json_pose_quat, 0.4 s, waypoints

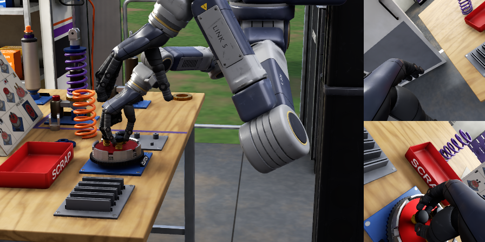R 462 -90 87, 0 0 -100, 92 38 0, 21, tips 13 29 124, 25 64 126, 6 65 125, -10 41 58, -22 41 52. L 305 369 328, 0 0 -100, -100 0 0, 96, tips 15 12 123, 21 -106 124, 4 -106 125, -13 -107 122, -28 -104 102. Base. Camera 61 1433 603, 14 -95 -29, -99 -15 -1
{"right": {"position": [0.462, -0.090, 0.087], "rotation": [0.001, -0.555, -0.832, 0.001], "gripper": 0.021, "thumb": [0.013, 0.029, 0.124], "index": [0.025, 0.064, 0.126], "middle": [0.006, 0.065, 0.125], "ring": [-0.010, 0.041, 0.058], "little": [-0.022, 0.041, 0.052]}, "left": {"position": [0.305, 0.369, 0.328], "rotation": [0.002, 0.707, -0.707, 0.000], "gripper": 0.096, "thumb": [0.015, 0.012, 0.123], "index": [0.021, -0.106, 0.124], "middle": [0.004, -0.106, 0.125], "ring": [-0.013, -0.107, 0.122], "little": [-0.028, -0.104, 0.102]}, "base": [0.000, 0.000, 0.000]}

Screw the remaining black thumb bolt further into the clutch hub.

{"right": {"position": [0.462, -0.090, 0.086], "rotation": [0.001, -0.376, -0.926, 0.006], "gripper": 0.030, "thumb": [0.014, 0.025, 0.124], "index": [0.025, 0.068, 0.126], "middle": [0.006, 0.069, 0.125], "ring": [-0.010, 0.040, 0.061], "little": [-0.021, 0.040, 0.055]}, "left": {"rotation": [0.001, 0.707, -0.707, 0.000]}}
